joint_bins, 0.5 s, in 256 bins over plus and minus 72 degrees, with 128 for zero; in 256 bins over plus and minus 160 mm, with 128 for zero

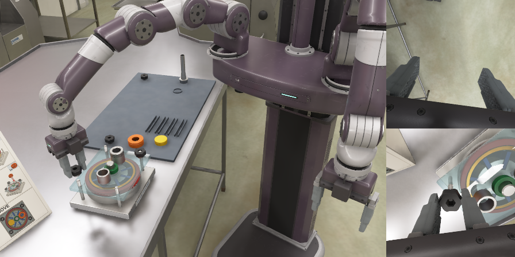R joints 16 69 11 46 0 55 -99, 590 -345 949, 0 0 -100, -99 12 0, 34. L joints 21 26 27 108 0 19 -21, 377 311 993, 0 0 -100, 0 100 0, 94. Torso joints 828. Base. Camera 1026 430 1630, -64 -52 -56, -61 79 -3

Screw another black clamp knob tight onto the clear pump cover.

128 131 128 126 128 127 128 66 128 128 128 128 128 128 128 255 128 128 128 128
